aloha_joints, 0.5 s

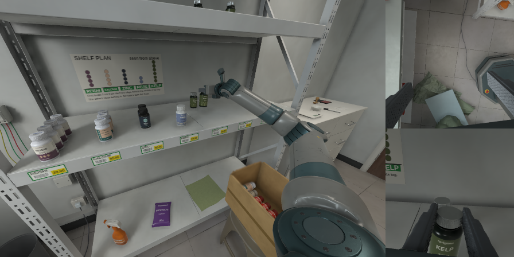R joints 68 76 -45 93 43 -46 -136, 751 -680 914, 94 -27 -21, -29 -95 -8, 42. L joints -19 146 19 48 138 -115 -11, 504 549 1105, 0 0 -100, 0 -100 0, 128. Torso joints 604. Base. Head -40 28. Camera 124 -60 1108, 68 -57 -46, -64 -77 0
[-0.326, 2.543, 0.332, 0.843, 2.404, -2.008, -0.192, 1.00, 1.183, 1.327, -0.793, 1.616, 0.745, -0.798, -2.372, 0.33, 0.604, 0.000, 0.000, 0.000, -0.700, 0.480]

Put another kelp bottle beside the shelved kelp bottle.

[-0.324, 2.543, 0.332, 0.840, 2.404, -2.011, -0.194, 1.00, 1.151, 1.214, -0.852, 1.458, 0.582, -0.609, -2.370, 0.25, 0.603, 0.000, 0.000, 0.000, -0.699, 0.480]
